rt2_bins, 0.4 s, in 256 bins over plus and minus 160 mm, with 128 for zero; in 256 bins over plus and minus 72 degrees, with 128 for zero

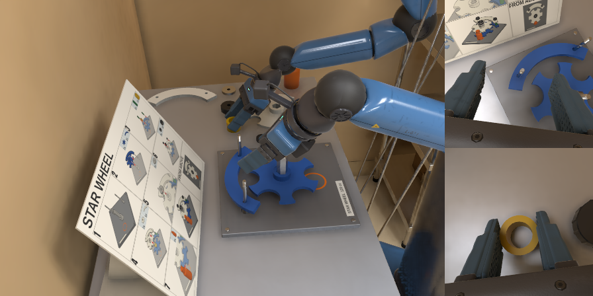R 443 -225 877, 64 6 -77, 9 -100 0, 39. L 410 133 1067, 52 -37 -77, -58 -82 0, 71. Base. Camera 473 755 1611, 0 -76 -65, -100 5 -7

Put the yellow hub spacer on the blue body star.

0 126 132 138 128 129 130 255 128 128 128 128 128 128 63 128 128 128
